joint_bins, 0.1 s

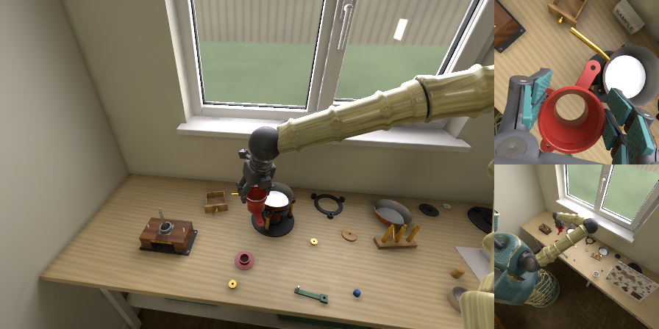R joints 125 42 52 123 88 58 64, 670 -136 276, 28 6 -96, 23 -97 1, 71. Torso joints 772. Base. Camera 137 -16 786, 79 -15 -59, -18 -98 0

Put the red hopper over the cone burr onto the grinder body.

124 122 134 124 132 125 109 140 129 128 128 128
